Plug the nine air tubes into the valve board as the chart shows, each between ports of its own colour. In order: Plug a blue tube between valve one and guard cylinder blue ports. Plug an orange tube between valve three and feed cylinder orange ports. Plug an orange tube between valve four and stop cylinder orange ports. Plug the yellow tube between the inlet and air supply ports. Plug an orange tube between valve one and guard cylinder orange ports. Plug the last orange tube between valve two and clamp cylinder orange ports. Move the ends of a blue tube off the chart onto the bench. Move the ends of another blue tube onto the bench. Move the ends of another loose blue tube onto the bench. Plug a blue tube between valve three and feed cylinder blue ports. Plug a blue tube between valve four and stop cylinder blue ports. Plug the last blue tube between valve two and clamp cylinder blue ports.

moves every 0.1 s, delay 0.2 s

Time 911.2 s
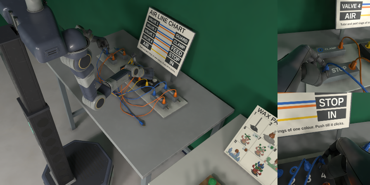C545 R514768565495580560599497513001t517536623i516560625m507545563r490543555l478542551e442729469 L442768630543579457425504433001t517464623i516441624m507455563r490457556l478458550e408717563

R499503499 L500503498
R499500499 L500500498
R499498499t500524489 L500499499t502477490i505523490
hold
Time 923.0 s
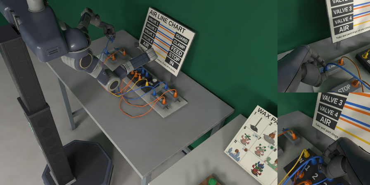C545 R503757582451583526548500588001t514536623i518559625m506545562r490543556l478542551e460717492 L453749638529583453415500448001t515463622i516440624m507455562r490457555l478458551e412709575

Rt503512496i501487495 Lt506473487i505528485
Rt503509497i501491497 Lt505481492i503521490m500500499l501500499
L500499499500500500500t504489496i502514495
Lt503489497i502512496
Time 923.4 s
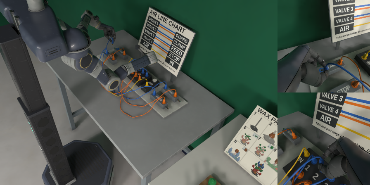C545 R503759582450582527548500588002t515536623i517560625m506545562r490543556l478542551e460717492 L454750638531582451415500447001t515463622i516440624m507455562r490457555l478458551e412709575

Rt502511496i501489496 Lt501488496
Rt502512496i502488496 Lt501485495i502515495m500500501l500500501
Rt502513496i502487496
Rt502514495i502486495 L500499497
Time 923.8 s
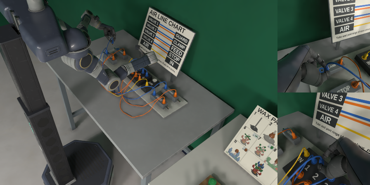C545 R503759582450582527548500588002t515535623i516560625m506545562r490543556l478542551e460717492 L454750639531582451415500447002t517465623i516440624m507455561r490457555l478458550e412709576

hold
hold
hold
R495502494502499501500 L504501503499496499500
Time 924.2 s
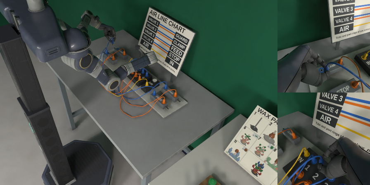C545 R503759582450582527548500588002t515535623i516560625m506545562r490543556l478542551e460717492 L454750638531582451415500447002t517465623i516441625m507455562r490457555l478458551e412709575

R490505490504498502500 L510504508499492497500
R492509491503499501500 L515507511499490496500t500485495e505495501
R497510496t501513496 L515510512499489496500t500483494i503517493
R502507501 L510516508500492498500
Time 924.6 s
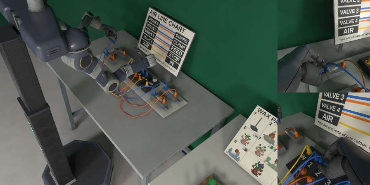C545 R500761579449581529547497588002t515535623i516560625m506545562r490543556l478542551e458719489 L458752642538580453421502439002t517465623i516441625m507455562r490457555l478458551e413708575

R506502504 L504521503500496499500t502480492i504520491
R507500504 L500519500t501481493i503519493
R506500503 L499515499t501485495i502515495
R503501502 L499510498
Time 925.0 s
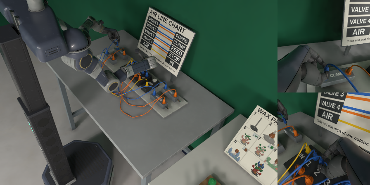C545 R502763581448581529547498588002t515535624i516560625m506545562r490543556l478542551e460718491 L461761644544578455426503433002t516465623i517441624m507455562r490457555l478458551e412708576

R500503500 L499506498
R500503499501500500500 L499503498t502486496i503514495
R500502499 L500502499
L500502499t502487496i502513495
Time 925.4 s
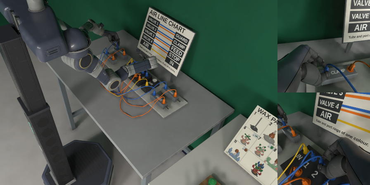C545 R503764582448580529547497588002t515535624i516560625m506545562r490543556l478542551e461717492 L461764644544578456426504433002t515465623i516441625m507455562r490457555l478458551e411708577

R499501499
Rt501513496i502487496 Lt501485494i502515494
Rt502516494i503484494 Lt501482493i503518493
Rt502520493i504480492 Lt502477490i504522490
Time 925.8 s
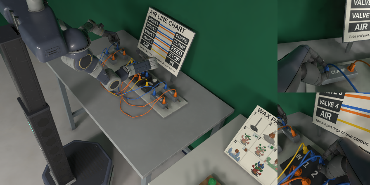C545 R503765581449580530547497588002t515535624i516559625m506545562r490543556l478542551e461717492 L461765644544578456426504433002t516465624i516441625m507455562r490457555l478458551e411708577

R499502499t502522491i504478490 L500501498t502476490i504524489
R499503499t502525490i503475489 L500503498t503474488i505526487
R500505499t503527488i502473487 L499506498i505525488
R500506500 L499507499t502475489
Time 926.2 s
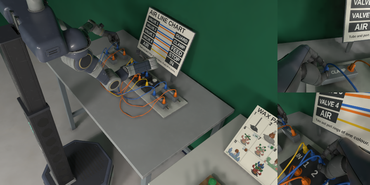C545 R503765581449580530547497588002t516536624i520559625m506545562r490543556l478542551e461717492 L461765644544578456426504433002t516464623i516441625m507455562r490457555l478458551e411708577

R499507500 L499507499
R498509499t503526489i504474488 L499509498
R498510499 L499510498
R498512498 L500511498
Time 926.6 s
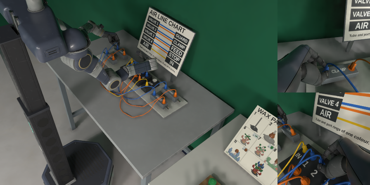C545 R503767581449580531547496588001t517536624i516559625m506545562r490543556l478542551e462716492 L461766644544578456426504433001t517464623i516441624m507455562r490457555l478458551e410708578

R498512498 L500510498
hold
R498507499 L499507498t500476489i505524489
R498504499 L500504498
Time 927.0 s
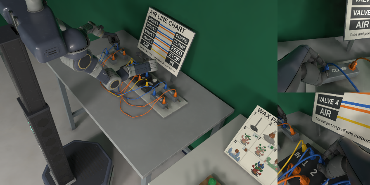C545 R504768581449580531547496588002t517536624i516559625m506545562r490543556l478542551e462716493 L461768644545578456426505433001t517464623i516441624m507455562r490457555l478458551e409708579

R498501499 L500501498
R498498499 L500498498
R499498499
R499498499 L499498498
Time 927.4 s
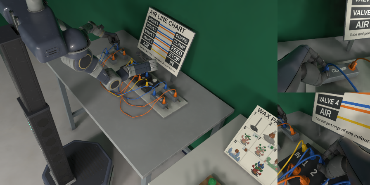C545 R504768581449580530547496588002t517535624i516559625m506545562r490543556l478542551e462716492 L461767644544578456426504433002t516464623i516441624m507455562r490457555l478458551e410708579

Rt501524490i504477490
Rt500518494i503483494 Lt500482493i503518493
Rt500512496i502488496 Lt499490497i502510497
Rt501515495i501485494
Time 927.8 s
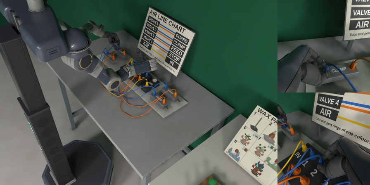C545 R504768581449580530547497588002t516535624i517559625m506545562r490543556l478542551e461716492 L461767644544578456426504433002t516464623i516441624m507455562r490457555l478458551e410709578

R499498499t501515495i502486495
R499498499t501513496i502487496 Lt499490497
Rt501514495i502486495
Rt501517494i502483494
Rt502520493i503480492
Rt502519494i503482493
Rt502516495i503484494m500500501l500500501 Lt500494498i501506498
Rt501507497i501493497m500498503r500498504l501498502 Lt500499500i500501500
Rt500495500i500504500m500497507r500496505l500499504 Lt500501500i500499500
Rt500491500i499509500m500499510r500498509l501498507 Lt500503500i500498500
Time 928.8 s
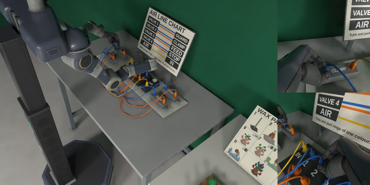C545 R503767582449580530547497588002t515535624i516559625m506545562r490543556l478542551e461717492 L461767644544578456426504433003t515465624i516440625m507455562r490457555l478458551e410709578

Rt500490500i499509500r500499506l501499506 Lt500504500i500496500
Rt500491500r500500504 Lt500507500i500494500m500500502r500501502l500501501
Rt500494500i500502500m500500502r500500502l500500502 Li499495500m500500504r500501504l500501503
Rm500500501 Lt500505500m500502507r500502507l501501503
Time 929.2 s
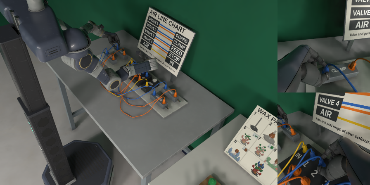C545 R503767582449580530547497588014t515526624i515568625m507543573r490540565l479539558e461716492 L461767644544578456426504433008t515469624i516436625m507455562r490457555l478458551e410709578

Lm500502508r500501504l501502506
Lm500502505r501503504l501501504
R499496498t501500500 Lm500500502r500502504l500500503
R501489497501501499500t501501500 L499497499501500500500m500500502l501500502
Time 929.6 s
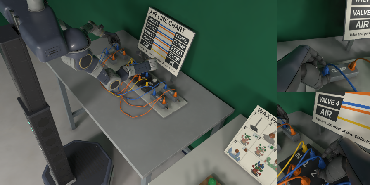C545 R503767582448580530547497588019t515522624i515569625m507543574r490540566l478539559e461716492 L461767644544578456426504433015t515474624i515432625m507457569r490459561l478460554e410709578

R502481495502503497500 L499492500r500500502
R504471493503504495500t500502500 L498486500502500500500r500499501
R504465487503505495500 L496479501503501500500m499499502r500499501l500500501
R503465477504506494500t500502500e483512485 L495475501504501500500
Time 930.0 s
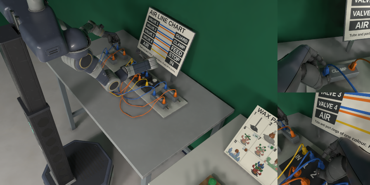C545 R504761581452581533549494587018t516523624i515569625m507543574r490540566l478539559e458719489 L461765645544579457426504433015t515475624i515432625m507457573r490461565l479460558e411709577

R501469467504507493500 L494473501504501499500
R499473458505507493500t499501500 L492472498504501499500l500501501e507498495
R498478452505507493500 L489472494504501500500
R495485448504507493500 L485473489505501500500
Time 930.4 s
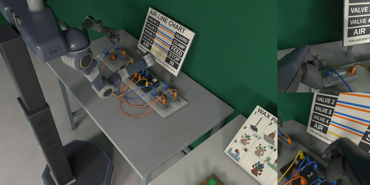C545 R506748572463583541555485582016t516525624i515569625m507543574r490540566l478539559e451724483 L459756646543581460425508434015t515475624i515432625m506456574r490460566l478460559e412709575

R492490446504507493500 L480476487505501500500
R491493446505506494500 L476480486505501499500
R490495446504506494500 L472485486504501499500
R490496446504506494500 L469490487504501500500
